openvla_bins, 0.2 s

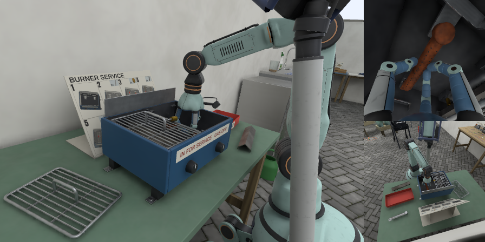R 23 37 772, -9 93 36, -61 23 -75, 17, tips 0 -24 146, 8 11 142, -7 11 142. Base. Camera 1173, 10 -93 -36

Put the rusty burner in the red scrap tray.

131 105 120 128 129 128 5 128 128 128 128 128 128 128 128 128 128 128 128
